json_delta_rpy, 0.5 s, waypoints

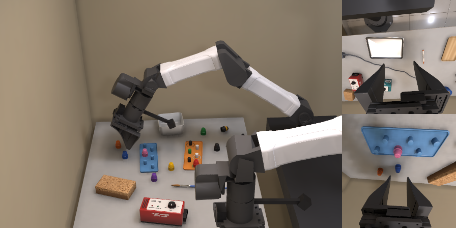R 633 -298 63, 51 0 -86, 1 100 0, 42. L 306 302 190, 1 0 -100, -2 100 0, 75. Camera 469 1142 1044, 2 -85 -52, -100 0 -4

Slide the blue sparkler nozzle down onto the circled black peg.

{"right": {"position": {"x": 17.0, "y": -2.4, "z": -36.1}, "rotation": {"roll": 0.0, "pitch": 0.8, "yaw": 0.0}}, "left": {"position": {"x": -0.2, "y": 0.2, "z": 0.0}}}
